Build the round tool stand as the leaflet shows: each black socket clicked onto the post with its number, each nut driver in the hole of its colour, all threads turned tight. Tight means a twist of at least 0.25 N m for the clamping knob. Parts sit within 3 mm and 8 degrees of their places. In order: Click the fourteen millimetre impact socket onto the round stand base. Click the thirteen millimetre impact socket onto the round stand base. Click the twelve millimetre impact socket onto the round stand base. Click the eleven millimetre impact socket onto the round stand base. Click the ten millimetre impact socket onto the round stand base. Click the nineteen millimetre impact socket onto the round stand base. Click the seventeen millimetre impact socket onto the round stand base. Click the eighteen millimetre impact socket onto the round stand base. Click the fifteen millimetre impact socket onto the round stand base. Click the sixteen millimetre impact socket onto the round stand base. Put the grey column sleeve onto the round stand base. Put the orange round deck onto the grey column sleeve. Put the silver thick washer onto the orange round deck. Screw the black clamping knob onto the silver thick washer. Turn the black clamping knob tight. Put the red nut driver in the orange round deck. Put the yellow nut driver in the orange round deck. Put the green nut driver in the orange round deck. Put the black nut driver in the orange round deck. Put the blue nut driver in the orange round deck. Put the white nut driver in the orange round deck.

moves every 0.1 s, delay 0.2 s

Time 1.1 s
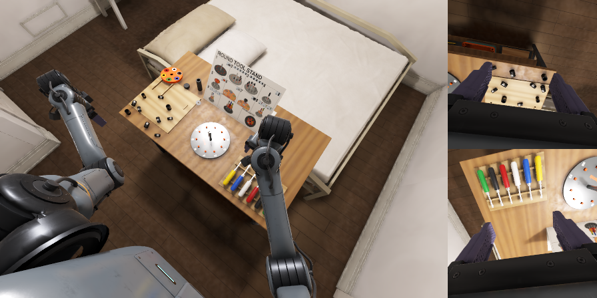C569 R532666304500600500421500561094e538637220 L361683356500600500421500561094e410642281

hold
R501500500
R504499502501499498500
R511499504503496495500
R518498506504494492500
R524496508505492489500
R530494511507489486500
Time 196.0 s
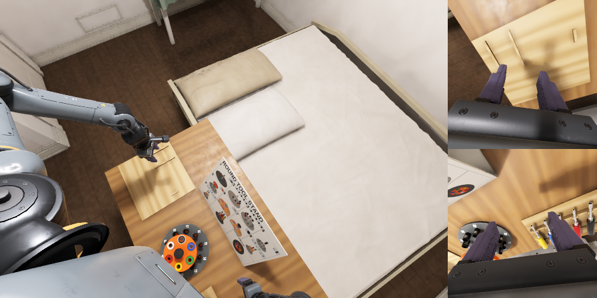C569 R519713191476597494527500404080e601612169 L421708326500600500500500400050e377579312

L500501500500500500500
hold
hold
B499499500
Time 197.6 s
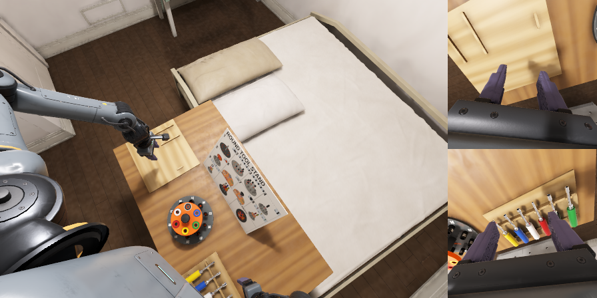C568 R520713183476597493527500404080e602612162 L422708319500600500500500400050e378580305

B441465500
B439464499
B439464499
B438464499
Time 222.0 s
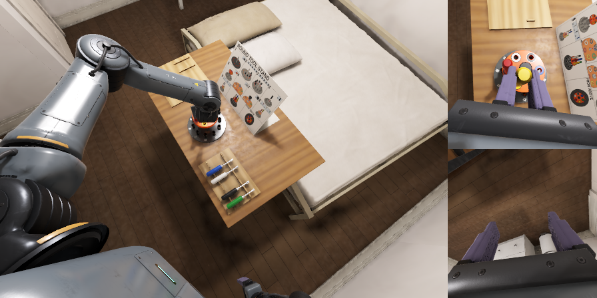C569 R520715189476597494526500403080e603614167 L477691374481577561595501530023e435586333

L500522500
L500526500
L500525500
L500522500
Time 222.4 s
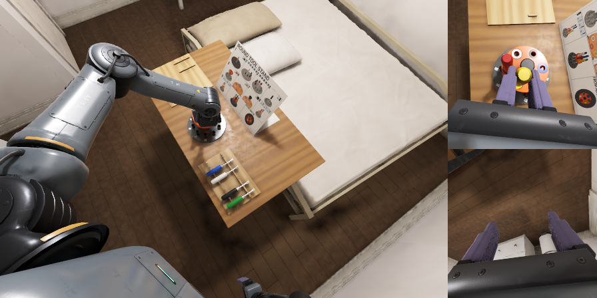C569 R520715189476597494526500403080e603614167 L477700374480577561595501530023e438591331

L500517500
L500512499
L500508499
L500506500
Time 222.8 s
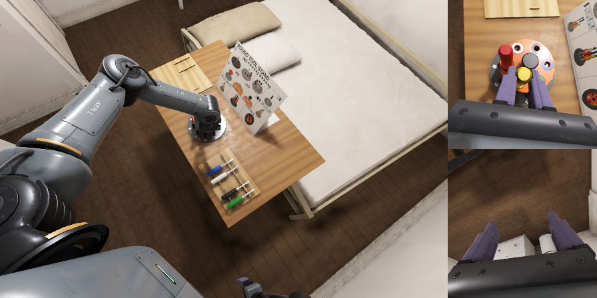C569 R520715189476597494526500403080e603614167 L477708373481577561595501530023e441596330

L500504500
L500503500
hold
hold
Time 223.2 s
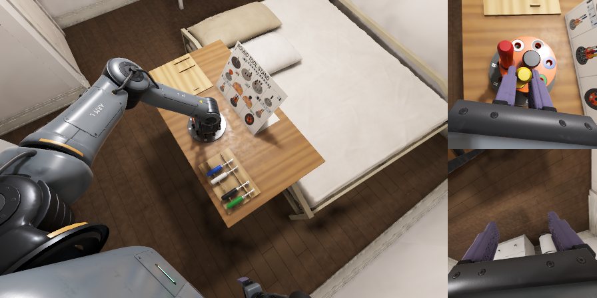C569 R520715189476597494526500403080e603614167 L477710373481577561595500530023e442597329

hold
L499500500501500500511
hold
hold
hold
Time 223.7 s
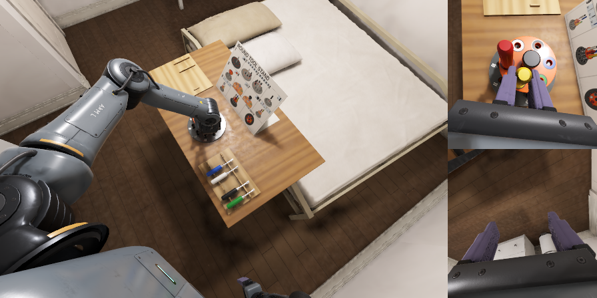C569 R520715189476597494526500403080e603614167 L477710373481576562595500530023e442598329

hold
hold
L501495500
L501486500e498490504
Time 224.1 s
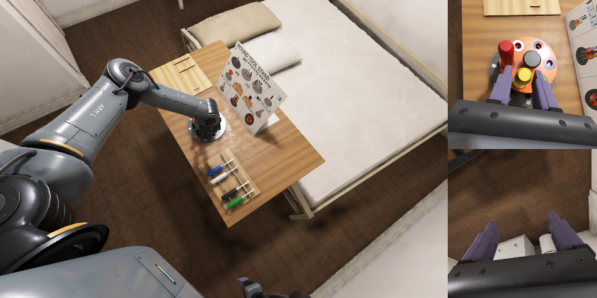C569 R520715189476597494526500403080e603614167 L477710373481576562595500530034e442598329

L501480498499498500500
L502478494497496499500
L505483483493491497500
L510491469489484495500
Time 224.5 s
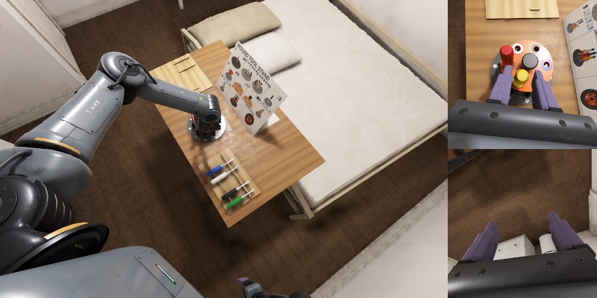C569 R520715189476597494526500403080e603614167 L478703372480578559595500532034e440593331

L514498457485479493500
L516502451484476491500
L516504450484475489500e502506498
L517505449485474487500e494506498
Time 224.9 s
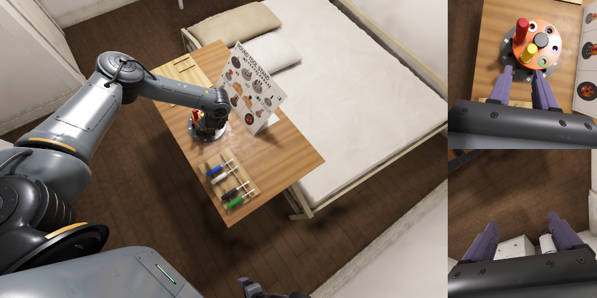C569 R520715189476597494526500403080e603614167 L483700355475590536581500558034e441595330

L517506449486474485500e486507498
L517508448487474484500e479511496
L518509449489475483500e474514494
L519511449491475482500e470514493
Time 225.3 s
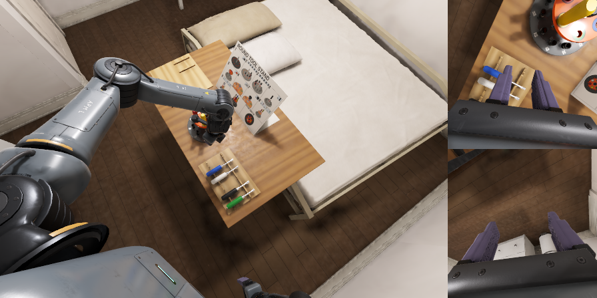C569 R520715189476597494526500403080e603614167 L490703333487599509553500585034e436598329

L518512450493475481500
L518513451494475480500
L518513453496475480500
L517513456498477482500
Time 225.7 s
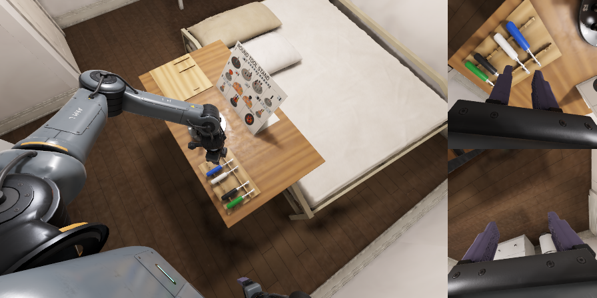C569 R520715189476597494526500403080e603614167 L498708312514599498519500598034e423605325

L515514459500479483500
L514514463501481484500
L511514467502483486500e490521482
L510514472503484488500
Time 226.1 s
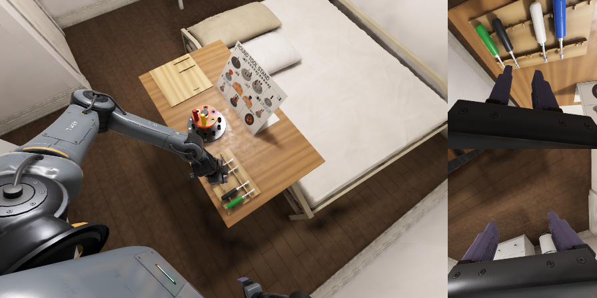C569 R520715189476597494526500403080e603614167 L505713294538593505487500599034e413615317

L510515474503486489500
L508516475503487490500
L508518476504487490500
L508522476505487490500
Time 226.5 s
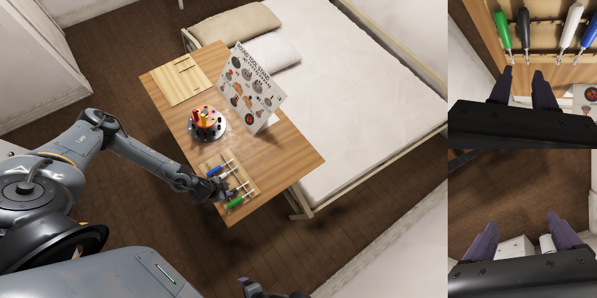C569 R520715189476597494526500403080e603614167 L509720282550585518466500594034e414625309

L507527477505487491500
L505532480504489493500e524531464
L504531485504492495500e521524469
L502524492503496497500e514515478
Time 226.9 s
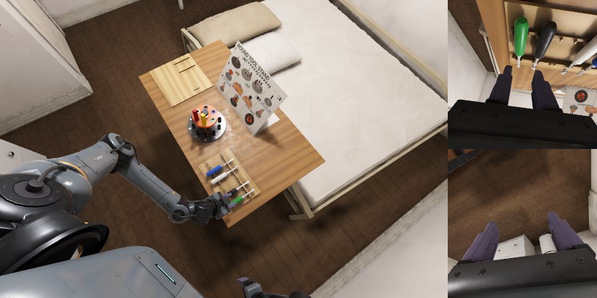C569 R520715189476597494526500403080e603614167 L512731273555577532449501586034e422639295

L500515497
L499506500500499500500
L500501500
hold
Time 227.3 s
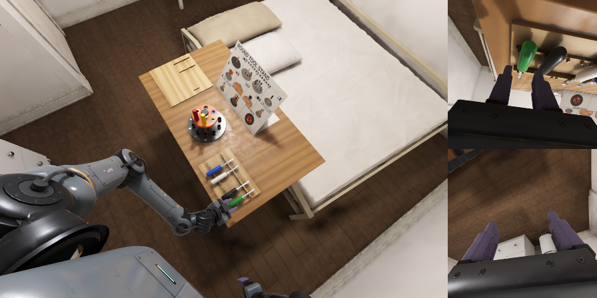C569 R520715189476597494526500403080e603614167 L513738271556575536446500584034e426643288

hold
L499504500503500496497
L497508501505500493500
L496514500505500492500
L498519501505499493500
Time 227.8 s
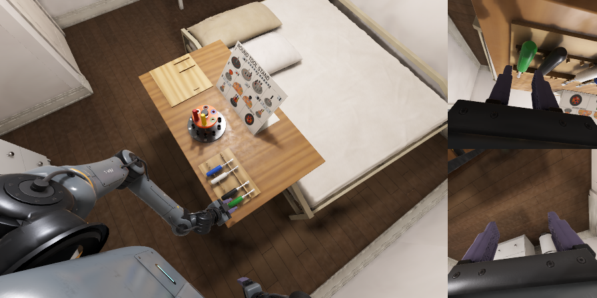C569 R520715189476597494526500403080e603614167 L512740271559572538446500584034e427644286

L499519500503499496500
L500516499501500498469
L499509501
hold
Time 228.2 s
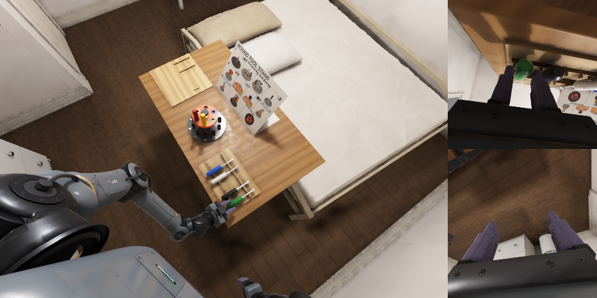C569 R520715189476597494526500403080e603614167 L512747271564564542445500584025e430648277

hold
L498503500
L498497500
L498489500e497495513
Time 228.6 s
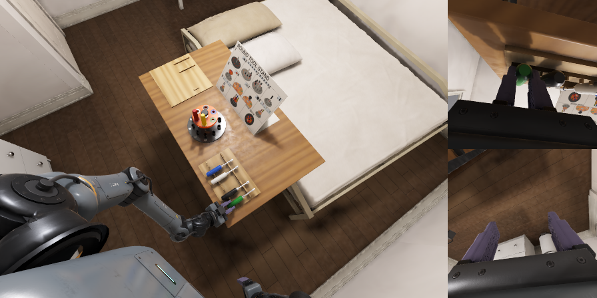C569 R520715189476597494526500403080e603614167 L512747271565563542445501584023e430648276

L500477501
L501470502500501501500
L499465505499503502500
L498461510498505503500e484479537
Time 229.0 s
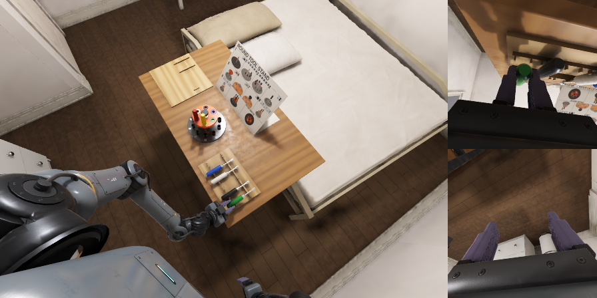C569 R520715189476597494526500403080e603614167 L511739271564565541446500584023e427645283

L497459517497508505500e481470545
L497460522496511508500e478462548
L496464524495512509500e477458544
L496471523496512509500e480459536
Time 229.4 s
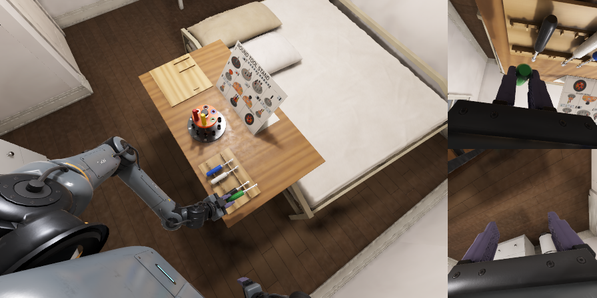C569 R520715189476597494526500403080e603614167 L510722278562572531456499590023e418633302

L495477522496512509500e484462529
L495480522496511509500e488466524
L495482523497511509500e493469520
L495484523497512510500e498471518
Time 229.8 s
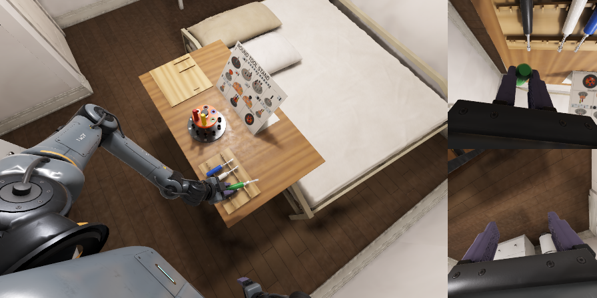C569 R520715189476597494526500403080e603614167 L508710287556581517472500596023e411616315

L494485525498513511500e502473517
L493485528498514512500e507475516
L492484531498515514500e512476516
L492483535499516515500e518476516
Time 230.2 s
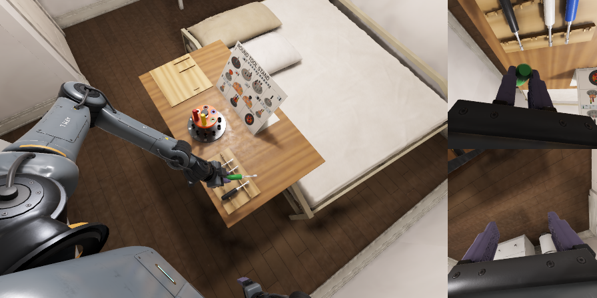C569 R520715189476597494526500403080e603614167 L506703298545589504492500600023e411604323

L491483540501519517500
L490484543502520519500
L490484545504521520500
L489484547506522520500
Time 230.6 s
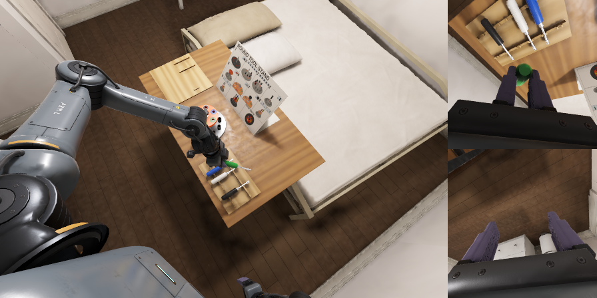C569 R520715189476597494526500403080e603614167 L502696315522597496520500598023e421594329

L489485549507523519500
L489486550509523519500
L489488549511523518500e540479504
L489490549513524517500e537474503
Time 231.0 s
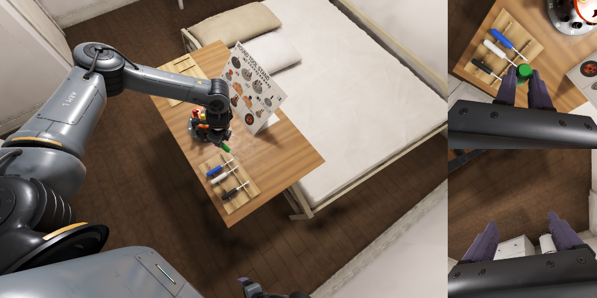C569 R520715189476597494526500403080e603614167 L497689335494600504552500585023e436587332

L489490551514524516500
L489491552516524515500
L490493551517523513500
L491496550517523511500
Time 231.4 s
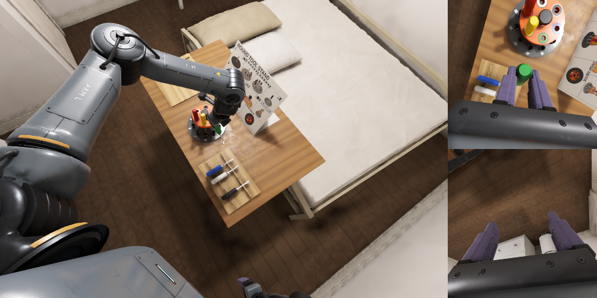C569 R520714189476597494526500403080e603614167 L492684357477593530579500561023e449579333

L492498545516521508500
L494502536514517506500
L496508522510511503500
L499512510505505501500e496511499
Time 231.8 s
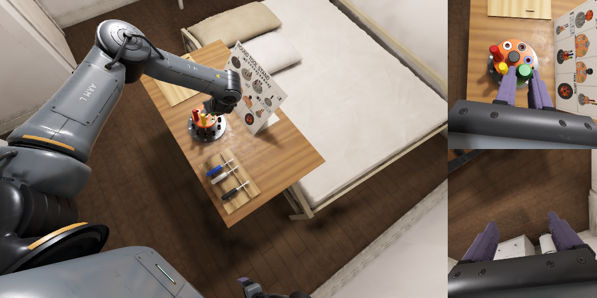C569 R520715189476597494526500403080e603614167 L489684376479580557594500534023e449578333

L499509504e496510499
Le500505499
hold
hold
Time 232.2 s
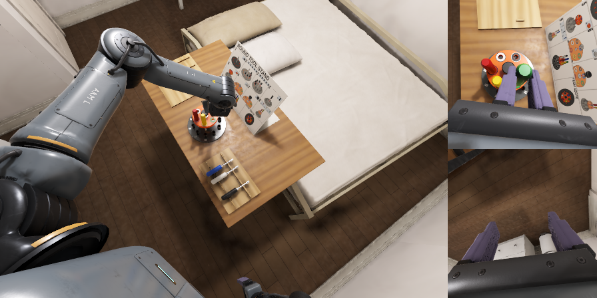C569 R520715189476597494526500403080e603614167 L488688379481577561595500530023e448582333

L500498499503500501500
L501497498506500502500
L502500497
L501503499502500501500
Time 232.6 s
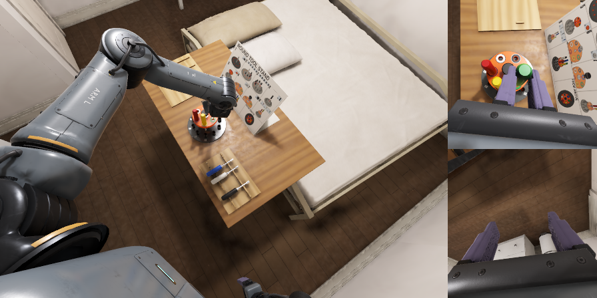C569 R520715189476597494526500403080e603614167 L488687378480574564595500530023e450582332

L500503501
hold
hold
hold
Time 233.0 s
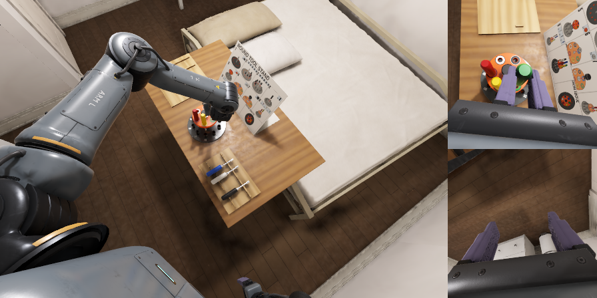C569 R520715189476597494526500403080e603614167 L489688378479572566595500530023e451583332

L500502499
L500504499499500499500
L500507499
L499509500
L500513500
